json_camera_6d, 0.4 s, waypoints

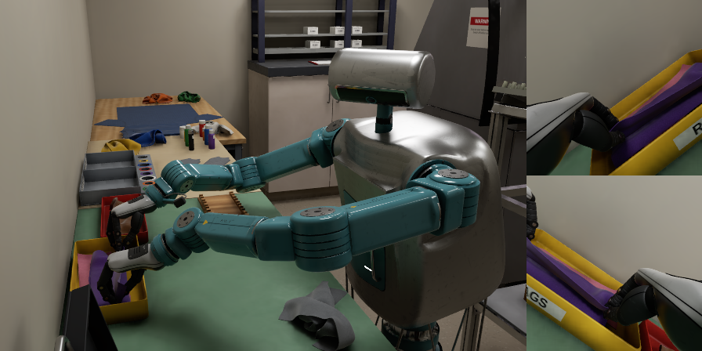R -350 174 1261, -23 97 3, -92 -21 -34, 0, tips 14 39 125, 21 48 125, 4 49 127. L -298 243 1050, -36 86 36, 91 23 34, 0, tips 16 -41 124, 21 -55 125, 4 -52 124. Base. Camera 589, 0 -95 -31
{"right": {"position": [-0.350, 0.174, 1.261], "rotation": [0.324, 0.105, -0.940, -0.917, -0.210, -0.339], "gripper": 0.000, "thumb": [0.014, 0.039, 0.125], "index": [0.021, 0.048, 0.125], "middle": [0.004, 0.049, 0.127]}, "left": {"position": [-0.298, 0.243, 1.050], "rotation": [-0.211, -0.454, 0.866, 0.911, 0.230, 0.343], "gripper": 0.000, "thumb": [0.016, -0.041, 0.124], "index": [0.021, -0.055, 0.125], "middle": [0.004, -0.052, 0.124]}, "base": [0.000, 0.000, 0.000]}

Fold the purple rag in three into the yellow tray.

{"right": {"position": [-0.346, 0.174, 1.263], "rotation": [0.301, 0.121, -0.946, -0.943, -0.109, -0.314], "gripper": 0.000, "thumb": [0.017, 0.063, 0.116], "index": [0.019, 0.035, 0.119], "middle": [0.005, 0.040, 0.122]}, "left": {"position": [-0.293, 0.243, 1.051], "rotation": [-0.223, -0.454, 0.862, 0.930, 0.166, 0.328], "gripper": 0.000, "thumb": [0.017, -0.059, 0.116], "index": [0.020, -0.042, 0.120], "middle": [0.004, -0.049, 0.122]}, "base": [0.000, 0.000, 0.000]}
